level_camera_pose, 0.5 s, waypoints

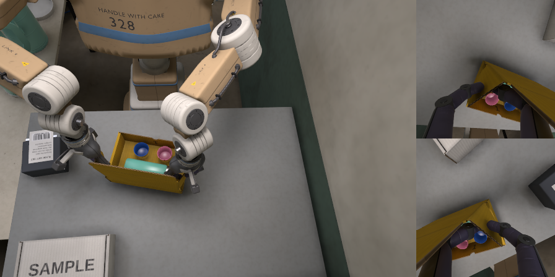R -247 756 202, 3 99 -12, -83 9 55, 4, tips 0 -11 141, 0 9 141. L 4 756 164, -7 99 -11, -95 -9 -29, 6, tips 0 13 141, 0 -10 141. Base. Camera 960, 9 93 35, 99 -10 0
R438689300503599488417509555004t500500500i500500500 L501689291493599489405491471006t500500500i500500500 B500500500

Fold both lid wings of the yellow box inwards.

R441689303507599491412511546000t500515496i500480493 L499689294490599493402489481000t500485496i500521492
